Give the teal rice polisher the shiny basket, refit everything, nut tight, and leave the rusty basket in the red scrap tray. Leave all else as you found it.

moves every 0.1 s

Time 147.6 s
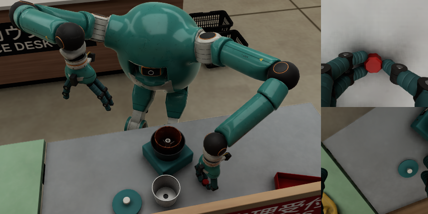C548 R443667407500600500597500474126t500425646i512574647m488574647e392626459 L544744377500600500544500410019t500519645i512482646m488483646e596653419

L500501500t500507500i500493500m500493500
L500499500t500508500i500492500
L500496500t500507501i500493501
L500492500i500497501
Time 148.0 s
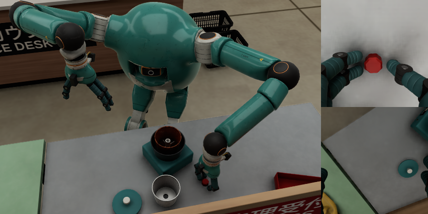C548 R444667407500600500597500474126t500425646i512574647m488574647e392626459 L544744377500600500544500410034t500526645i512475646m488476646e596653419

L500488500t500499500i500500501
L499480500i500502500
L497472502t500495500i500504500m500503501
L493463505t500495500i500506500m500504501
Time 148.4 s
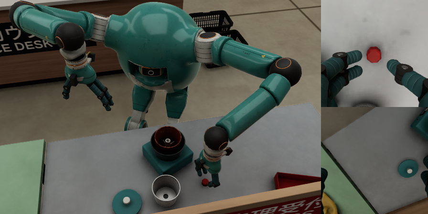C548 R444667407500600500597500474126t500425646i512574647m488574647e392626459 L543735378500600500544500410032t500525645i512476647m488476646e598650421

L489456509t500495500m500504500
L484453513t500495500i500506500m500506500e497483505
L480454516t500497499i500502499m500503499
L476458519t500492497i500506498m500507498
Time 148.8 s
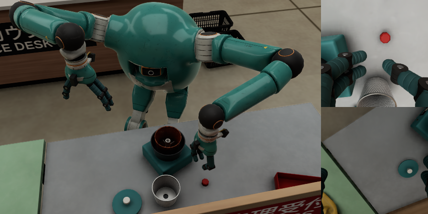C548 R443667407500600500597500474126t500425646i512574647m488574647e392626459 L536715383500600499544500410021t500519645i512482647m488482647e597644424

L473463521t500497499i500503499m500502499
L467474525t500493498i500506499m500505499
L463485528t500503502i500498501m500498501e478484492
L463493528t500498500i500501500m500502500
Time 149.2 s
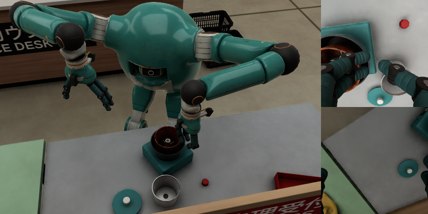C548 R444667407500600500597500474126t500425646i512574647m488574647e392626459 L522703393500600499544499410011t500514644i512486645m488486645e591637422

L466497526t500504502i500497501m500498501
L472499522
L479500517
L488500509
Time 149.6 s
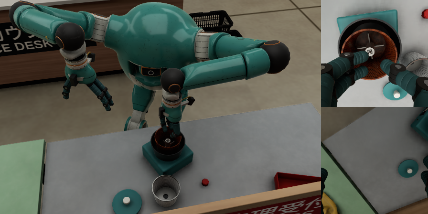C548 R443667407500600500597500474126t500425646i512574647m488574647e392626459 L509702403500600499544499410016t500517645i512484646m488484646e582634418

hold
hold
hold
hold
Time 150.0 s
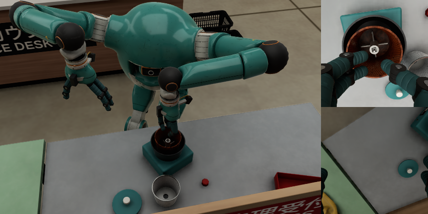C548 R444667407500600500597500474126t500425646i512574647m488574647e392626459 L508702403500600500544500410017t500517646i512483646m488484646e581634418

L500510499
L501521499
L501526499
L500525499e496506495
